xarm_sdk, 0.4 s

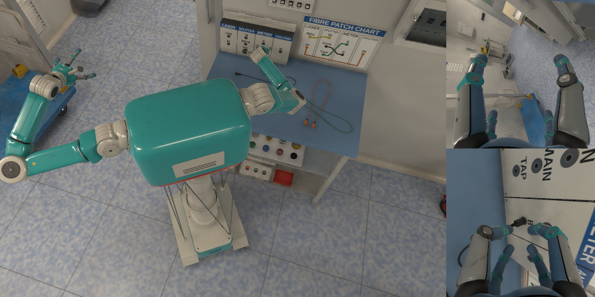R 534 -528 101, 65 -41 -64, -2 -85 52, 36, tips 0 -25 123, 24 0 123, 0 24 123, -25 0 123. L 384 357 428, 80 -37 -47, -54 -79 -30, 126, tips 0 73 123, 73 0 123, 0 -73 123, -73 0 123. Base. Camera -652 70 1364, 47 -14 -87, -30 -95 -1
right.set_servo_cartesian([534.1, -527.5, 100.8, 140.7, -34.2, 23.4])
right.set_gripper_position(246)
right.move_thumb(0.0, -25.4, 122.9)
right.move_index(24.4, 0.0, 123.0)
right.move_middle(0.0, 24.4, 122.9)
right.move_ring(-25.0, 0.0, 123.3)
left.set_servo_cartesian([384.3, 356.8, 427.8, -147.1, -56.0, -62.6])
left.set_gripper_position(850)
left.move_thumb(0.0, 72.7, 123.1)
left.move_index(72.8, 0.0, 123.1)
left.move_middle(0.0, -72.8, 123.1)
left.move_ring(-72.8, 0.0, 123.1)
base.move(0.0, 0.0, 0.0)

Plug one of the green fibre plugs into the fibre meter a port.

right.set_servo_cartesian([452.6, -563.0, 102.4, 147.9, -31.4, 35.4])
right.set_gripper_position(260)
right.move_thumb(0.0, -25.5, 123.0)
right.move_index(25.7, 0.0, 123.0)
right.move_middle(0.0, 25.9, 123.2)
right.move_ring(-25.8, 0.0, 123.5)
left.set_servo_cartesian([383.8, 356.5, 428.1, -147.0, -56.0, -62.7])
